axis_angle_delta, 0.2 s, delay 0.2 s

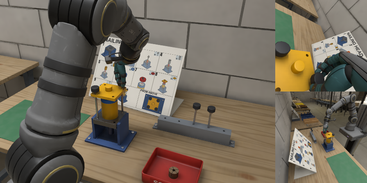R 525 83 223, -1 0 -100, 74 67 -1, 20, tips 12 22 104, 20 54 105, 5 55 105. Base. Camera -177 -264 605, 82 33 -47, 38 -93 0

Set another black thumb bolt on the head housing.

position: 0.0 0.0 -0.1; rotation: 0.00 0.00 -1.00 40.6; gripper: 0.5; thumb: 0.2 2.0 -0.6; index: -0.1 -0.9 -0.3; middle: 0.0 -1.0 -0.4
base: 0.0 0.0 0.0
